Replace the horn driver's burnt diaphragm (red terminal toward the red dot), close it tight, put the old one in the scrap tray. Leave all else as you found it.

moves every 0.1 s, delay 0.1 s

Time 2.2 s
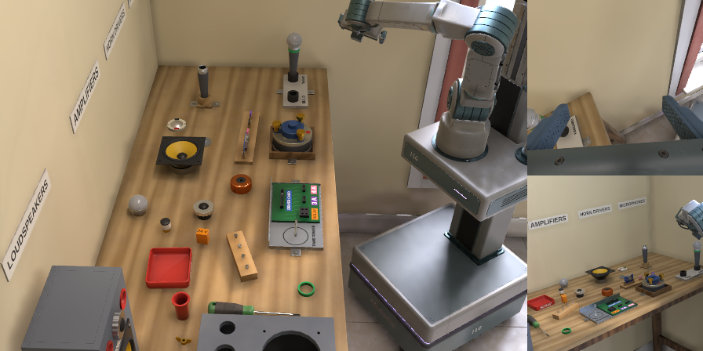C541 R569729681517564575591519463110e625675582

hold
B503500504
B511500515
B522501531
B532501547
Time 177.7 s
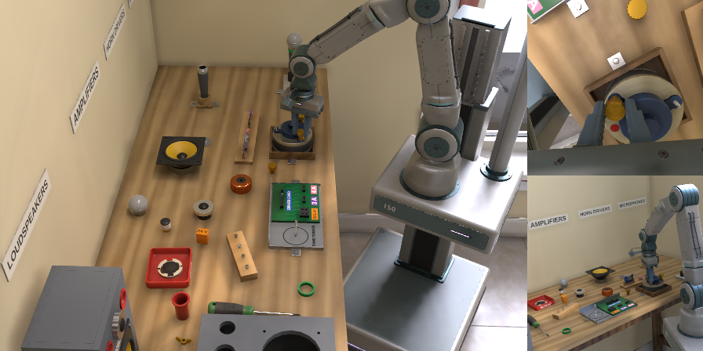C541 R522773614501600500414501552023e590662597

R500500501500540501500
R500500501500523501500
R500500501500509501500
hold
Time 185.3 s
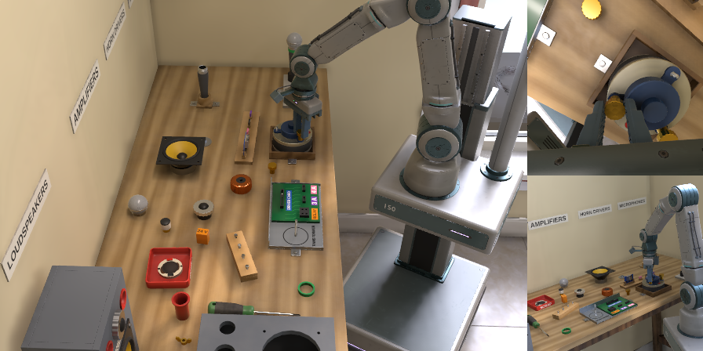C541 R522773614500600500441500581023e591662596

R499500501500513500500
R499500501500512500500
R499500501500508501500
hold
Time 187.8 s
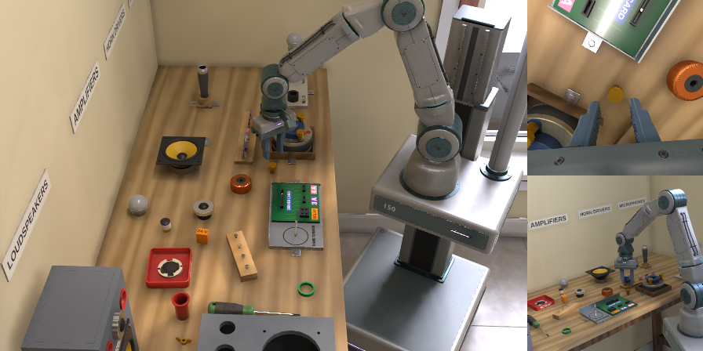C541 R502777594500600500419500442034e574667597

hold
hold
hold
R500503500500500500508
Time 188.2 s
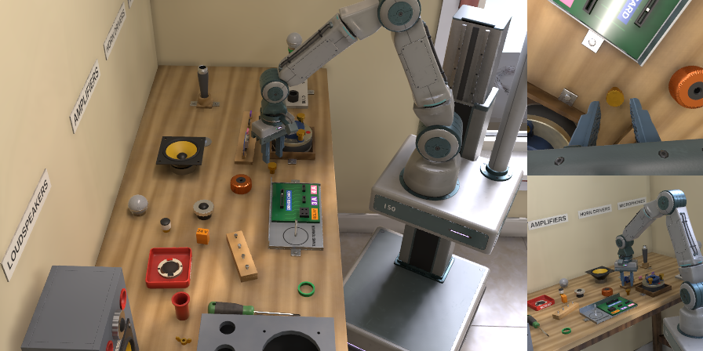C541 R502779594500600500420500440034e573668598

R501508500
R501514500
R500517500
R500515500
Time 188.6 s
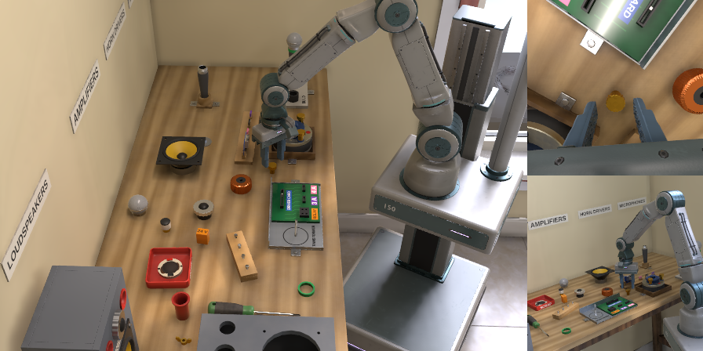C541 R503783594500600500420500440042e572669598

R501511500
hold
hold
hold
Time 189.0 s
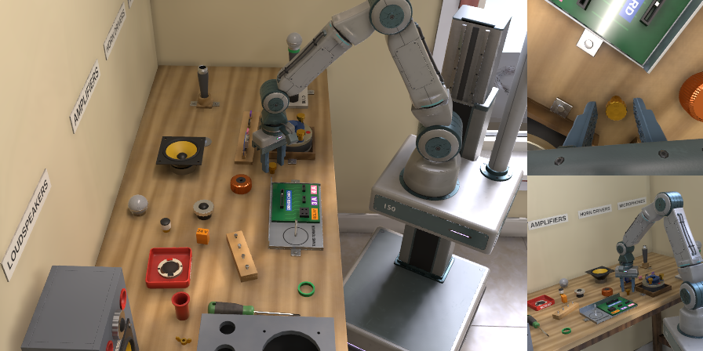C541 R503787594500600500420500440042e569670599

hold
R499500500500500500460
R499500500500500500460
R500500500500500500475
hold
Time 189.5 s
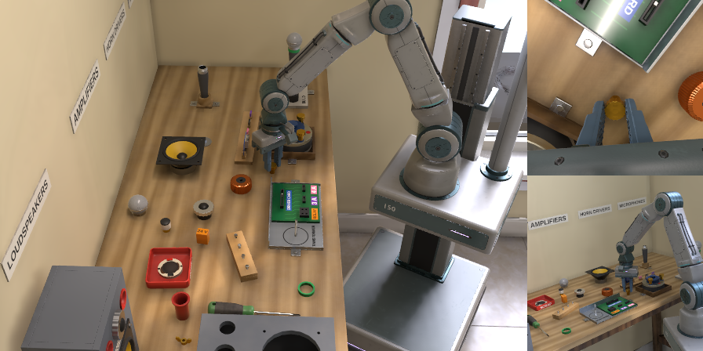C541 R503787594500600500420500440024e569670599

hold
R500494500500498500500
R500487500500494500500
R501478502500478500500
R501473505500461500500
R501471508500450500500
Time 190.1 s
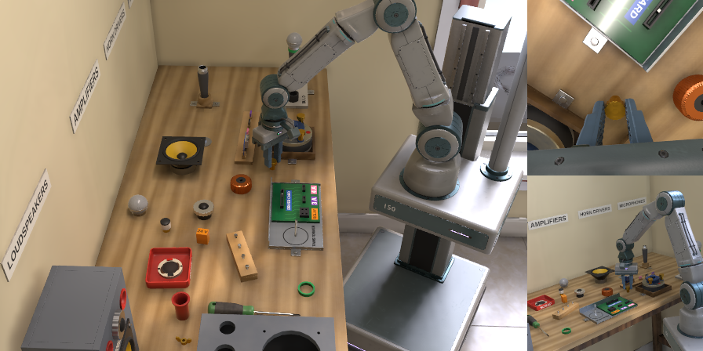C541 R503782594500600500430500429024e572668599

R501473508501446500500
R501475509501445500500e513496509
R501478511501446499500
R501482515500446499500
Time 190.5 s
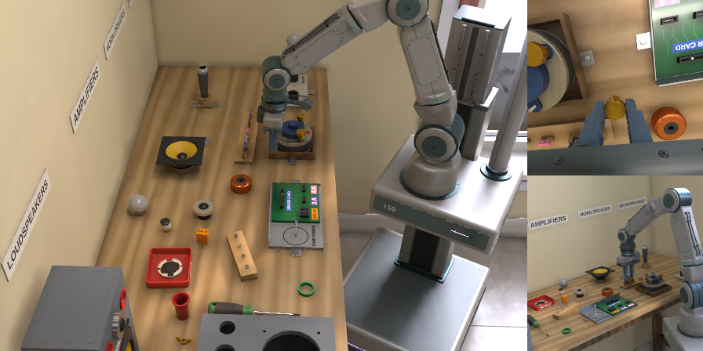C541 R503770597500600500498500400024e579666602

R502486517500445500500
R503490521501445500500
R503494524501446500500
R502498526501446500500e504502516
